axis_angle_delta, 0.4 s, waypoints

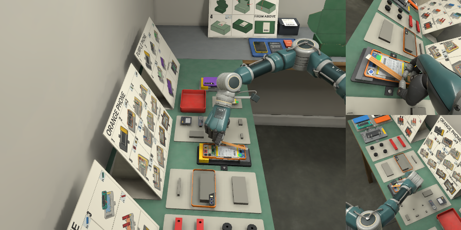R 532 -91 37, 2 0 -100, 9 100 0, 2, tips 18 34 107, 18 57 108, 7 45 63, -10 42 56, -22 41 51. Base. Camera 379 825 833, 27 -76 -59, -94 -33 -2

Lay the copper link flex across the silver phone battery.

position: 1.6 3.4 -0.9; rotation: 0.04 -0.03 1.00 16.6; gripper: 0.0; thumb: 0.1 0.8 -0.4; index: 0.2 -0.8 -0.4; middle: 0.0 0.0 0.0; ring: -0.1 0.2 -0.1; little: 0.0 0.0 0.0
base: 0.0 0.0 0.0
